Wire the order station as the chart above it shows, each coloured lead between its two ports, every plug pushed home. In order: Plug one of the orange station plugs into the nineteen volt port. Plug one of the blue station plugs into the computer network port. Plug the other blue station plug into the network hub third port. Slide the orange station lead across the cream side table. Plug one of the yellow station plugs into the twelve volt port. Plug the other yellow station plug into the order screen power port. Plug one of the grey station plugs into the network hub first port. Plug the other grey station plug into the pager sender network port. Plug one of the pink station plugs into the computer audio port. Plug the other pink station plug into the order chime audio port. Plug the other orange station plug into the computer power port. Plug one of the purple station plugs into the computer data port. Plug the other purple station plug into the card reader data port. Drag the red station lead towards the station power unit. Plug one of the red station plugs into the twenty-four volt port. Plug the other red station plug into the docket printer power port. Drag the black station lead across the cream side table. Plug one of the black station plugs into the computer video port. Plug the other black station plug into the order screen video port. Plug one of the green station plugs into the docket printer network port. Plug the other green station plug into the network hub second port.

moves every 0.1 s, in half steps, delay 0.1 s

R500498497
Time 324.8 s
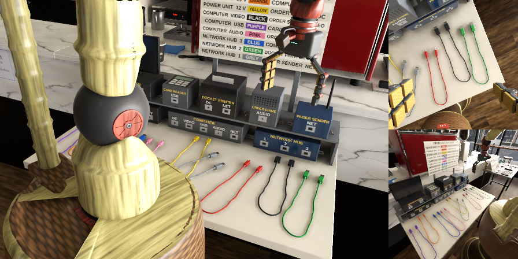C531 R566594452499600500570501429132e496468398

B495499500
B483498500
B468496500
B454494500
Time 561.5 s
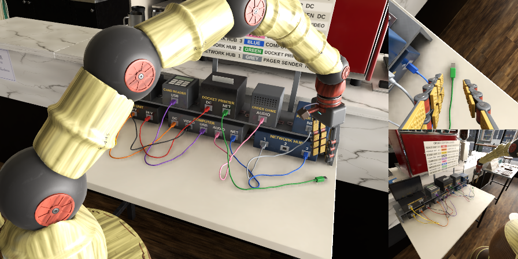C531 R603646460516598506533500406036e516529400

R497540500500506497500
R497518500
hold
hold
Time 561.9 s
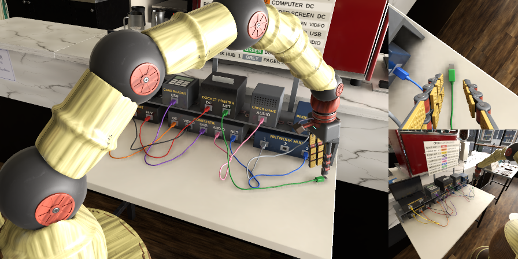C531 R603656460518598505528500404036e518534401

hold
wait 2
R496496499
hold
R496496499
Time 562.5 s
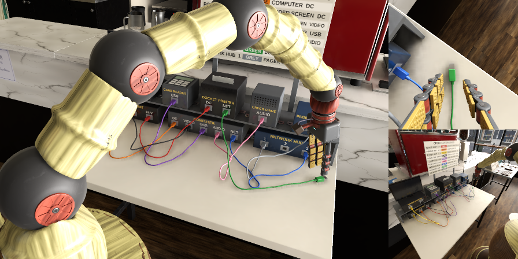C531 R603657460518598505528500404036e518534402

hold
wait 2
R503512500500500500485
R504526501
R504542501
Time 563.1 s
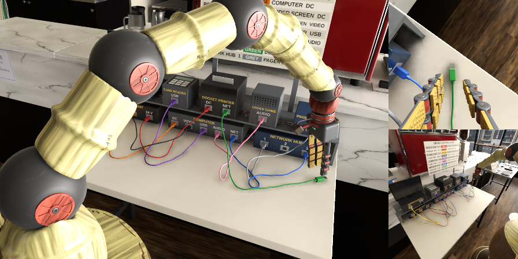C531 R603657460518598505528500404036e518534402

R504544501
R503536500
R500522497
R500506497
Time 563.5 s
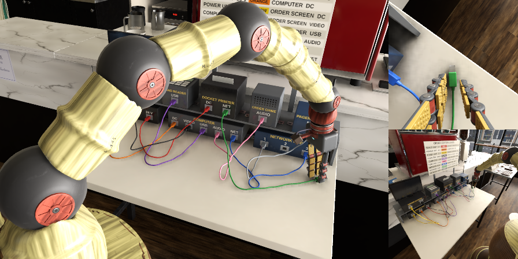C531 R604666461517598505528500404024e520541404

R497500497
hold
R498498499500500500479
hold
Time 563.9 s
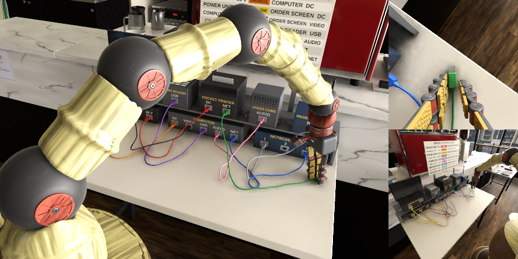C531 R604668461518598505528500404021e521541404

hold
hold
hold
hold
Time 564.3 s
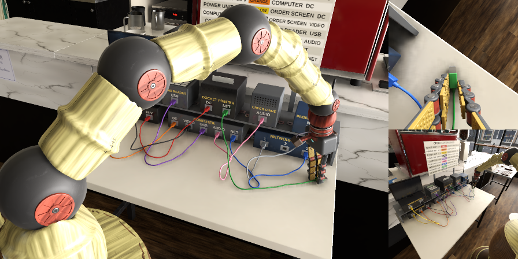C531 R604668461518598505528500404015e521541404

hold
hold
R497480495
R493460489
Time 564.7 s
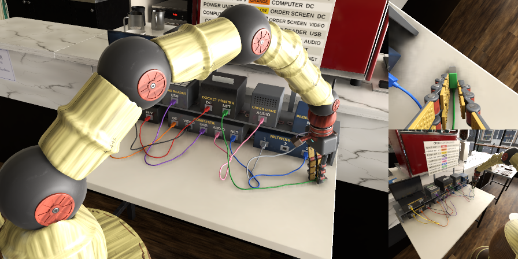C531 R604668461518598505528500404014e521541404

R489430485500490500500
R484414482500480500500
R474410484500470500500
R462420487500466503500
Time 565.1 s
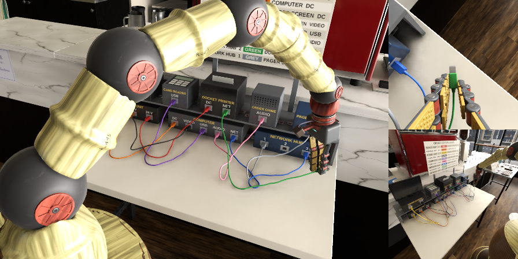C531 R602654458518598507536500407014e517532400

R448436494499464502500
R440450500499462502500
R432466506499462502500
R433478512499462502500
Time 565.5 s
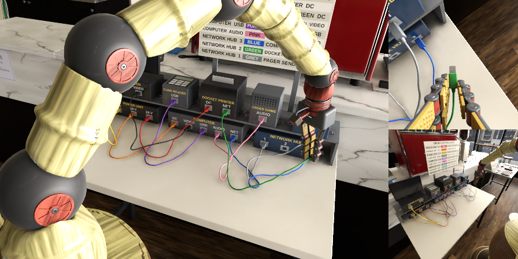C531 R591642457516598511559500419014e509520395

R434490523500464503500
R442496535502464501500
R459506552502464501500
R478512567500462500500
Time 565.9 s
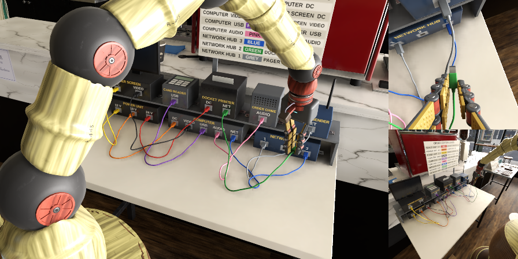C531 R579641463512598515578500437014e503515395

R499524580500464500500
R511532584500466500500
R514542574503474500500
R514550558503484500500
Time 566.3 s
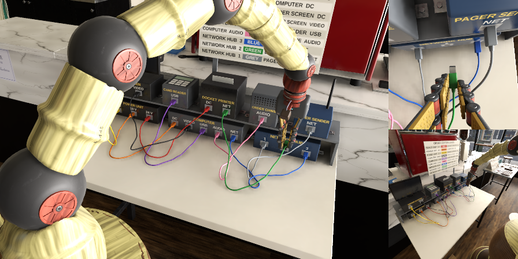C531 R579646477508598516590500456014e506523404

R509558536
R508560522
R504550511
R503532505
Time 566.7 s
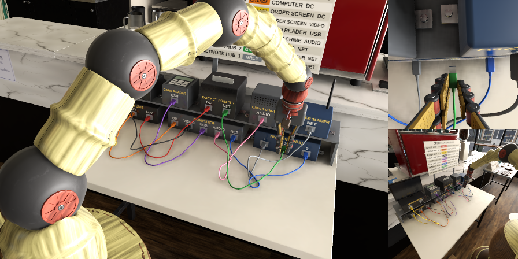C531 R581659487506598517593501462014e511535411

R503512503
hold
R500496497
hold
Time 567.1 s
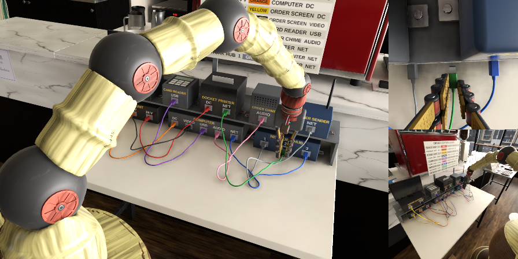C531 R581663488507598518593501462014e512539413

hold
hold
R501496496
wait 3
R500496497
R500496500
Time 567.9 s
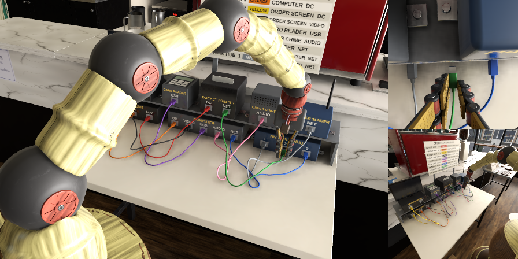C531 R582663488507598518593501462014e512539412

R502496504
R504496508
R505496509
R505496512
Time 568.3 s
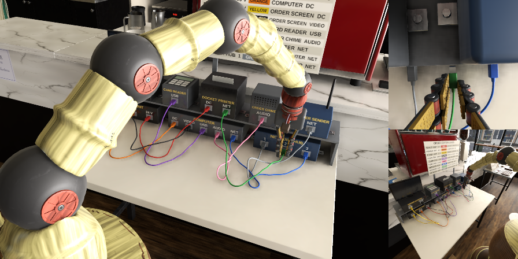C531 R582662489507598517593501462014e512540413

R506496515
R507494516
R509496518
R507496516
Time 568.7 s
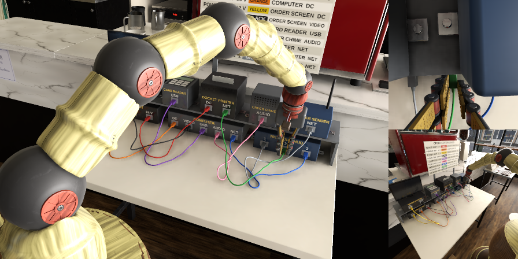C531 R583663491506598517593501462014e513543415

R507496516
R509496515
hold
R503496505
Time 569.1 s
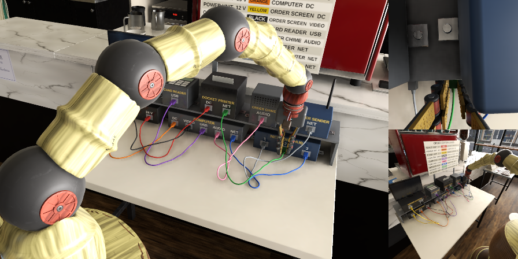C531 R584663493506598516593501462014e514544416

R501496498
R498496496
hold
hold
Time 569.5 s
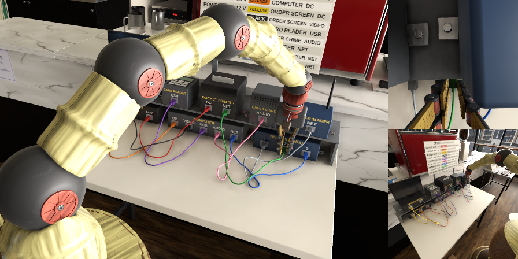C531 R584663492506598518593501462014e513543415

R500494497500500500511
hold
hold
hold
R498496496
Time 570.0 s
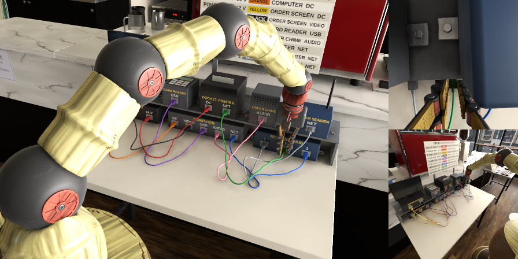C531 R584663493506598517593501462016e513543415

hold
R498494496
R499478494
R498456490
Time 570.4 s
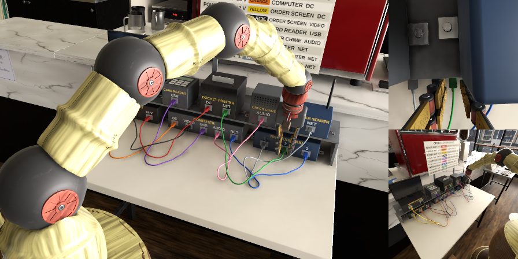C531 R583662492506598517593501462025e513542415

R495428488
R490406484501500498500
R482392485
R473390486503500500540
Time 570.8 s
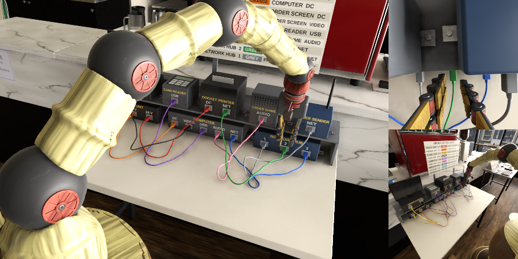C531 R583650491507598518593500462025e510534411

R461392491502500501540
R448396494502500501540
R433406499502500501540
R423414502503500500540
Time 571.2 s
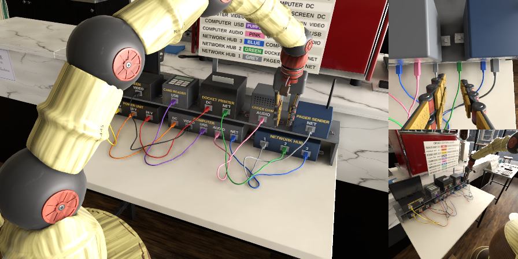C531 R575629489508598520593500462029e501519405

R412426505503498500534
R406434510503498500500
R400442514503500500500
R398448514
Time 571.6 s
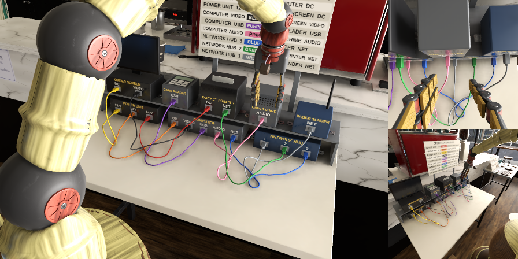C531 R558613490509597522593500463062e489506400

R395452514503500500500
R398452514
R398450514504500501500
R398450514
